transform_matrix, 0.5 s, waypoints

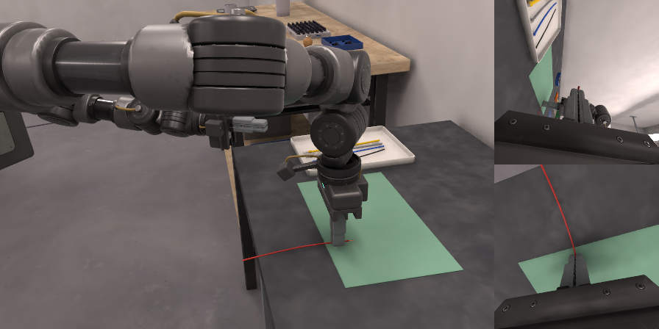R 390 -631 14, 0 0 -100, 75 67 0, 1. L 524 -376 124, 26 -97 0, 0 0 100, 1. Camera -179 -920 494, 68 57 -46, 61 -79 -8
right matrix: -0.666 0.746 0.001 0.390 0.746 0.666 -0.002 -0.631 -0.002 -0.001 -1.000 0.014; gripper: 0.001
left matrix: 0.966 -0.002 0.260 0.524 0.260 0.001 -0.966 -0.376 0.002 1.000 0.002 0.124; gripper: 0.001

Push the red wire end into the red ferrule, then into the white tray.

right matrix: -0.632 0.775 -0.003 0.386 0.775 0.632 0.003 -0.622 0.004 0.000 -1.000 0.042; gripper: 0.000
left matrix: 0.966 -0.002 0.260 0.524 0.260 0.002 -0.966 -0.377 0.002 1.000 0.002 0.124; gripper: 0.000
